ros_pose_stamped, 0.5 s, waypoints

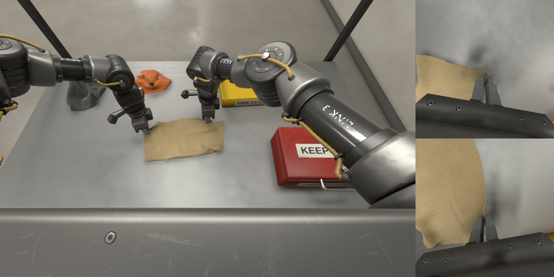R 574 1 14, -5 0 -100, 100 6 -5, 7. L 518 250 15, -4 -1 -100, 96 28 -4, 7. Base. Head 0 61. Camera 115 0 675, 49 0 -87, 0 -100 0
right_pose: {position: {x: 0.5742, y: 0.0007, z: 0.0139}, orientation: {x: -0.685, y: -0.728, z: 0.019, w: 0.017}}
right_gripper: {position: 0.0066}
left_pose: {position: {x: 0.5181, y: 0.2498, z: 0.0146}, orientation: {x: -0.598, y: -0.801, z: 0.015, w: 0.011}}
left_gripper: {position: 0.0074}
base: {forward: 0.0000, left: 0.0000, turn_left: 0.000}
head: {pan: 0.001, tilt: 1.065}

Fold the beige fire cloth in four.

right_pose: {position: {x: 0.5710, y: 0.0010, z: 0.0254}, orientation: {x: -0.626, y: -0.779, z: 0.015, w: 0.010}}
right_gripper: {position: 0.0069}
left_pose: {position: {x: 0.5145, y: 0.2495, z: 0.0251}, orientation: {x: -0.621, y: -0.784, z: 0.016, w: 0.012}}
left_gripper: {position: 0.0070}
base: {forward: -0.0001, left: 0.0000, turn_left: 0.000}
